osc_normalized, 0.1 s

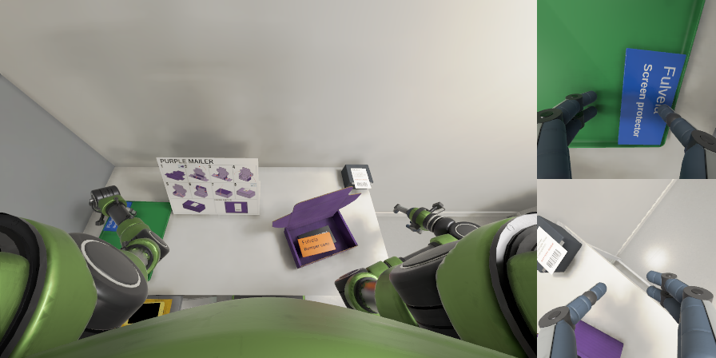R 351 -549 153, 35 -15 -93, -71 -68 -16, 54, tips 0 -36 145, 12 35 147, -12 35 147. L 410 698 24, 0 6 -100, 6 100 6, 83, tips 0 52 145, 12 -48 147, -12 -48 147. Base. Head 0 60. Camera 98 0 906, 50 0 -87, 0 -100 0

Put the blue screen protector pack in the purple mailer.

[0.000, 0.000, 0.000, 0.000, 0.000, 0.000, 0.14, 0.000, 0.000, 0.000, 0.000, 0.000, 0.000, 0.000, 0.000, 0.000, 0.001, -0.010, 0.000, 0.006, -0.001, -0.001, 0.01, 0.000, -0.032, -0.003, 0.000, 0.026, 0.000, 0.000, 0.026, 0.000, 0.000, 0.000, 0.000, 0.000, 0.000]
